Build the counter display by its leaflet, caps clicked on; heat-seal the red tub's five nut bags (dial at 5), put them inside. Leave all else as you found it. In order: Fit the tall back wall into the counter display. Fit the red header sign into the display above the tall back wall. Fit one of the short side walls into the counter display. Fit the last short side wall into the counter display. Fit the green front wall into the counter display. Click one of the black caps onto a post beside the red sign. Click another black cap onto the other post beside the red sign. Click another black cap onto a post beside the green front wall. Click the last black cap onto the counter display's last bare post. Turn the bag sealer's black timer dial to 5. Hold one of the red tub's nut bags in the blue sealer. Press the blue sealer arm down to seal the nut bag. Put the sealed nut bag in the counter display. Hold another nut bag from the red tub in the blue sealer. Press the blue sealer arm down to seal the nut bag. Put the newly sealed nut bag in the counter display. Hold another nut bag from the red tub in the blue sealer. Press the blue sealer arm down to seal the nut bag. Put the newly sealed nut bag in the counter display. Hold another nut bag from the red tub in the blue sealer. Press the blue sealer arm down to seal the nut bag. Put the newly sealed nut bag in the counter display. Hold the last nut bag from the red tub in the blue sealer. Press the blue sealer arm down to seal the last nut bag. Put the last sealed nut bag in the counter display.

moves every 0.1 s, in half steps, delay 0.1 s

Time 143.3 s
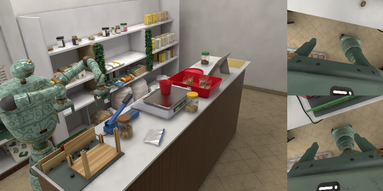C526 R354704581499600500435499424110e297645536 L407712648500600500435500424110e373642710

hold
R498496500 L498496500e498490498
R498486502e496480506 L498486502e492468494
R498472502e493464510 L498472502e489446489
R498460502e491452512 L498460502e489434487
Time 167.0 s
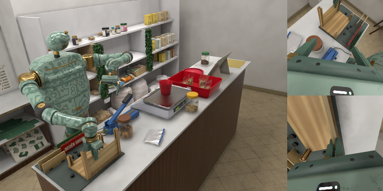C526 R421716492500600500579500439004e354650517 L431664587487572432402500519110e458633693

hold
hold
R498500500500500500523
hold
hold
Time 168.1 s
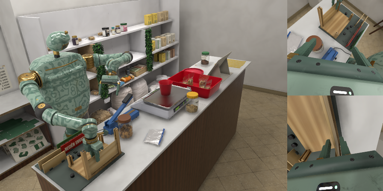C526 R421715491500600500579500439027e353649516 L431664587487572432402500519110e458633693

R477440525
R458458540
R439488557e422494459
R426510568
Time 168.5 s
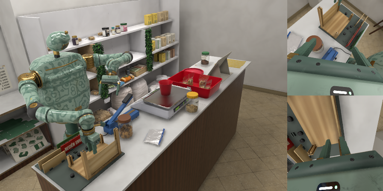C526 R413705499500600499579499439027e340646508 L431664587487572432402500519110e458632693

R424514572
R424514572
R424516572
R424516572
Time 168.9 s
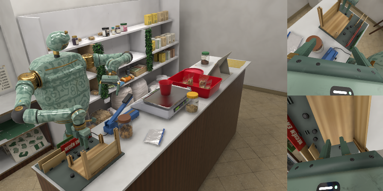C526 R399707512500600500579499439027e324647504 L431664587487572432402500519110e458632694

R424514570
R424516572500500500500
R426516572
R426516572
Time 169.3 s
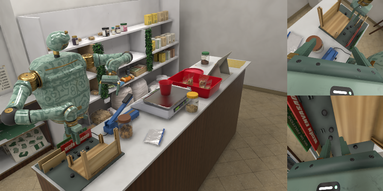C526 R383710526501600499579499439027e313648502 L431664587487572432402500519110e458632693

R426516570
R439520557
R462528536
R481526519
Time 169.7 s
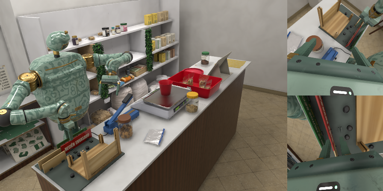C526 R369714539501600499579499439027e306650503 L431664587487572432402500519110e458632693

hold
hold
hold
R500526500
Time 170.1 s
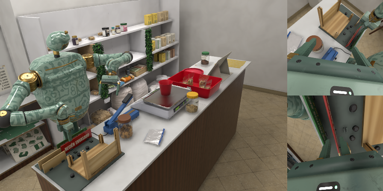C526 R368716540500600500579499439027e306651503 L431664587487572432402500519110e458632693

R500550500
R498558500
R498548498500500500500
R498530500
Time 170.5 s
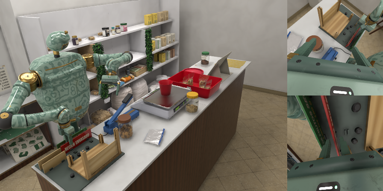C526 R368726540500600500579500439027e306656504 L431664587487572432402500519110e458632693

R500510500
hold
R500498500500500500473
hold
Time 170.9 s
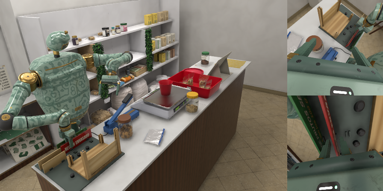C526 R368729540500600500579500439027e306657505 L431664587487572432402500519110e458632693

hold
hold
hold
hold
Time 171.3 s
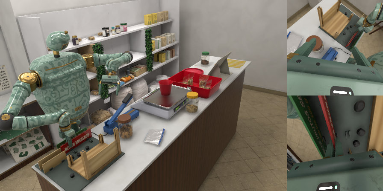C526 R368729540500600500579500439004e306657505 L431664587487572432402500519110e458632693

R500476500
R500450500
R504428498
R508416496
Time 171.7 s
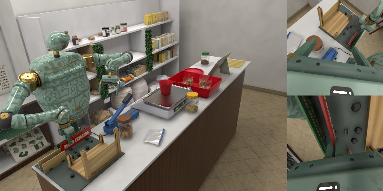C526 R368720540500600500579500439004e306652503 L431664587487572432402500519110e458632693

R513406491
R519404483
R532408470
R544418458
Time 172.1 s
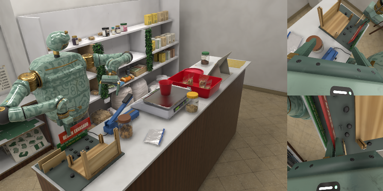C526 R372700536500600500579500439004e308642501 L431664587487572432402500519110e458632693

R557432447
R564444438
R566452434
R566454434500500498500
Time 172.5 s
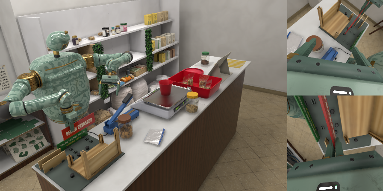C526 R385688523499600500579501439004e316636501 L431664587487572432402500519110e458632693

R566454434
R566454434
R568458434
R570462432
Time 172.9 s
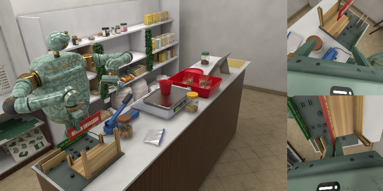C526 R400679509499600501579501439004e328632503 L431664587487572432402500519110e458632693

R572472432
R574482434
R569494442
R559504453
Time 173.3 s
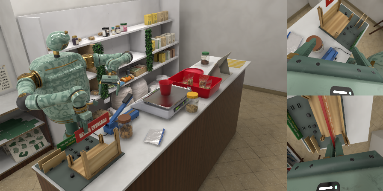C526 R415674496500600501579501439004e345630509 L431664587487572432402500519110e458632693

R534518472
R515526489
R502520496
hold
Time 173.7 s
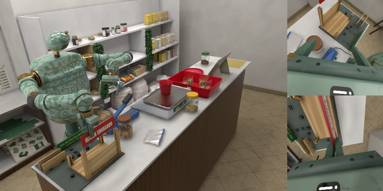C526 R420678492500600500579500439004e351632512 L431664587487572432402500519110e458632693

hold
L500500502
hold
hold
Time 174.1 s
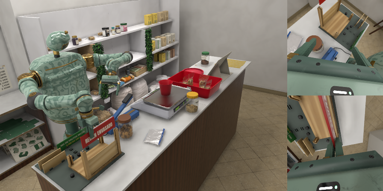C526 R420678492500600500579500439004e350632512 L431664587487572432402500519110e458632694

R500510498
R502520496500500502500
R504520498
R502512500
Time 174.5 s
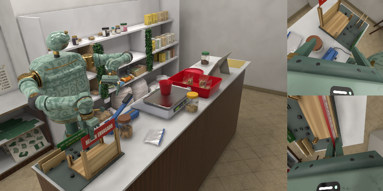C526 R421682491499600500579501439004e352633513 L431665587487572432402500519110e458632694

R498506500
hold
hold
R498500502
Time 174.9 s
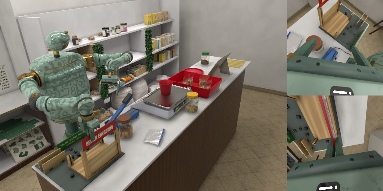C526 R421683491499600500579500439004e352634513 L431664587487572432402500519110e458632694

R498500504
R496500504
R494500504
R494500504
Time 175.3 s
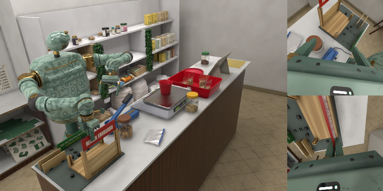C526 R420683492500600499579500439004e350634512 L431664587487572432402500519110e458632694

hold
R496502504
R498504502
R500506500
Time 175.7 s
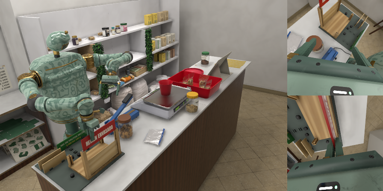C526 R420683492500600499579499439004e350634512 L431664587487572432402500519110e458632694

R500506498
R500502500
hold
hold
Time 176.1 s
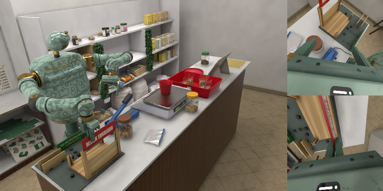C526 R420684492499600500579500439004e351634513 L431664587487572432402500519110e458632694

R500526500
R500554500
R500568500
R500560500
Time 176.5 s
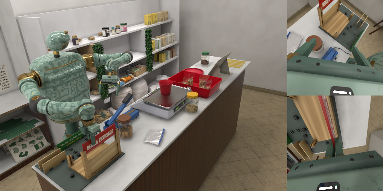C526 R421693492499600500579501439004e352639514 L431664587487572432402500519110e458632694

R498546500
R498530500
R498514502
hold
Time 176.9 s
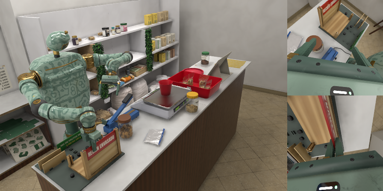C526 R420700492499600500579500439004e351643514 L431664587487572432402500519110e458632694

hold
R500500500
hold
hold
R500500500500500500524
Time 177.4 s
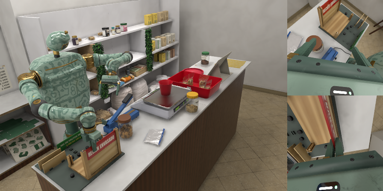C526 R420700492499600500579500439004e351643514 L431664587487572432402500519110e458632694

hold
hold
hold
hold
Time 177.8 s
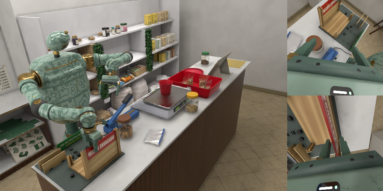C526 R421701492499600500579500439028e352643514 L431664587487572432402500519110e458632694

hold
R500494502
R500470502
R496444502
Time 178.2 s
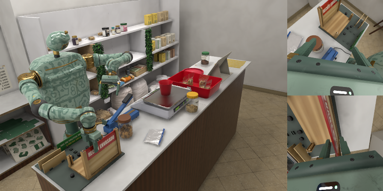C526 R421700492499600500579501439028e352642514 L431664587487572432402500519110e458632694

R482424503
R464424506
R437464510
R413514515
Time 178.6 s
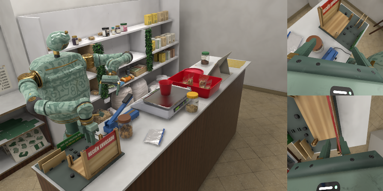C526 R414685493500600499579500439028e343637508 L431664587487572432402500519110e458632694

R401544516
R401548516
R403548518502500500500
R403548520
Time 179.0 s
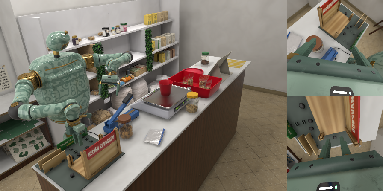C526 R396693496500600499579499439028e321642502 L431664587487572432402500519110e458632694

R403550518
R403550518
R401550518
R403548518
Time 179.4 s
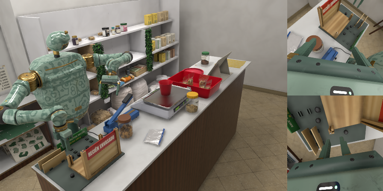C526 R376703500500600500579499439028e300645502 L431664587487572432402500519110e458632694

R403548516
R409546517
R435544512
R466540506500500500500
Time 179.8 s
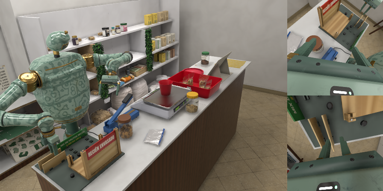C526 R356714503500600500579500439028e284644505 L431664587487572432402500519110e458632694

R488526503
R496510502
hold
hold
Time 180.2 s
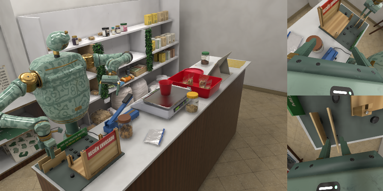C526 R354718503500600500579500439028e283644506 L431664587487572432402500519110e458632694

R500524500
R500548498
R500558498
R500550498
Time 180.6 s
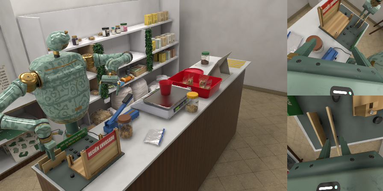C526 R354725503500600500579500439028e285648506 L431664587487572432402500519110e458632694

R500528500
R498508502
hold
R500500500500500500472
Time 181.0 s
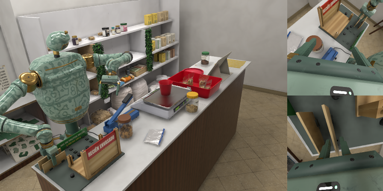C526 R354730503500600500579500439028e285649506 L431664587487572432402500519110e458632694

hold
hold
hold
hold
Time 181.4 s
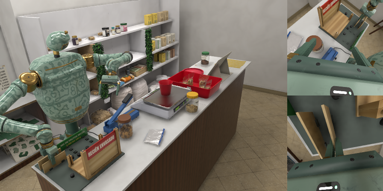C526 R354730503500600500579500439004e285649506 L431664587487572432402500519110e458632694

hold
R500474502
R500448502500502500500
R498426502500508500500
R498416502500512500500
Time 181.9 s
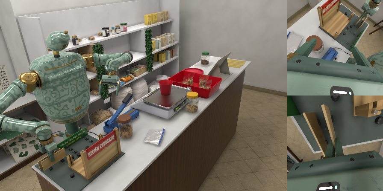C526 R354721503501600500578499437004e283646506 L431664587487572432402500519110e458632694

R502404502500516500500
R506400500502520502500
R512416501502526502500
R516438499500530500500e512478493
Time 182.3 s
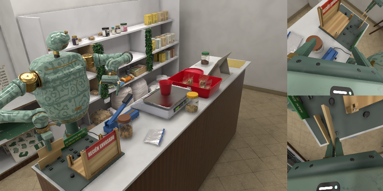C526 R355702503500600500568500427004e282640505 L431664587487572432402500519110e458632694

R516456497500534500500
R516466497502536500500
R518472499502536500500
R520472497500536500500
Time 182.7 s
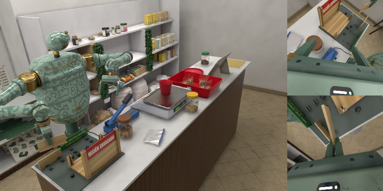C526 R359694503500600500547500412004e286637504 L431664587487572432402500519110e458632694

R520474497500538500500
R522474497500538498500
R522474497500536498500
R524476497500536500500
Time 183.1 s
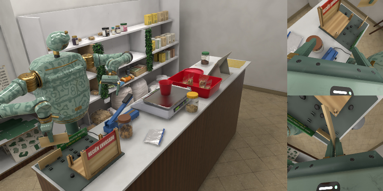C526 R364688502500600500518500402004e290636502 L431664587487572432402500519110e458632694

R522476495500536500500
R524476497500536500500
R522478497500536500500
R522480497500536500500
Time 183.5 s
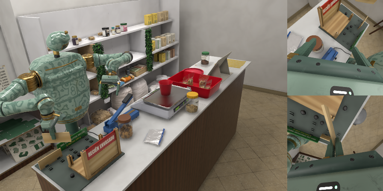C526 R368683501500600500494500400004e296634501 L431664587487572432402500519110e458632694

R522482495500536500500
R522482495500536498500
R529480492500536498500
R539478488500536500500
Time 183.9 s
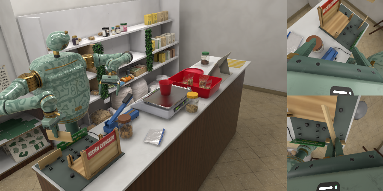C526 R374680500500600500468500405004e301632500 L431664587487572432402500519110e458632694

R559480479500538500500
R576482472498536500500
R572492472498532498500
R557500477498526498500
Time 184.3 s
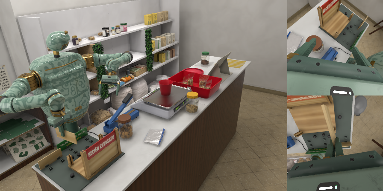C526 R388676495499600500445500417004e315629500 L431665587487572432402500519110e458632694

R533514486500514498500
R512522493
R502518498
hold
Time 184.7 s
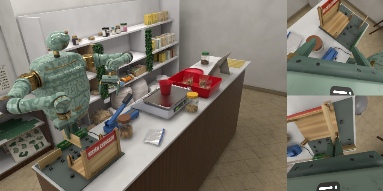C526 R392680493500600500439500420004e320631501 L431664587487572432402500519110e458632694

R500500500
R500500500500502500500
hold
hold
R496508500500500502500
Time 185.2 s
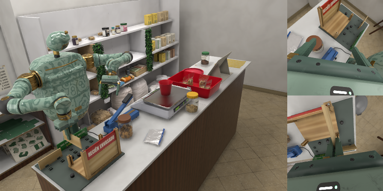C526 R392680493500600500439500421004e320631501 L431664587487572432402500519110e458632694

R494518500
R496518500
R498512500
hold
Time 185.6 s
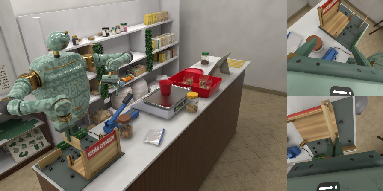C526 R392683492499600500439500421004e320632501 L431664587487572432402500519110e458632694

R500502500
R500500502
R502500504
R502500504
